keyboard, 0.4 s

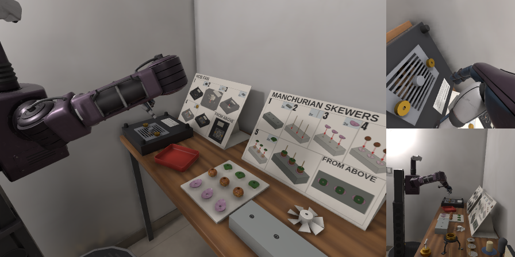R -202 332 844, 42 88 21, -45 -1 90, 81, tips 13 -11 103, 20 89 104, 5 90 105, -8 34 56, -18 33 50. Base. Camera 491, -2 44 90, 100 5 0

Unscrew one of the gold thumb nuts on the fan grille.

> d5 f19 s6 k3 e10 j10 x26 thumb 0 17 1 index 0 -19 1 middle 0 -18 0
